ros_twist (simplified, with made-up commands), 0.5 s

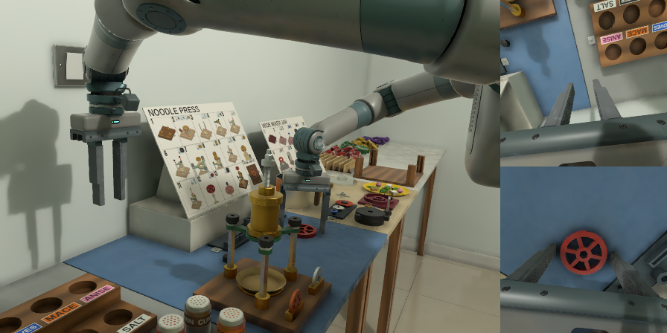R 517 -282 14, 0 0 -100, 89 47 0, 108. L 753 227 194, 0 0 -100, 12 99 0, 38. Base. Camera 151 808 449, 44 -87 -22, -89 -46 5

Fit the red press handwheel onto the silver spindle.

right_twist: {linear: {x: 0.000, y: 0.004, z: 0.031}, angular: {x: 0.00, y: 0.00, z: 0.00}}
right_gripper: {position: 0.070}
left_twist: {linear: {x: 0.000, y: 0.000, z: 0.000}, angular: {x: 0.00, y: 0.00, z: 0.00}}
left_gripper: {position: 0.038}
cmd_vel: {linear: {x: 0.000, y: 0.000}, angular: {z: 0.000}}
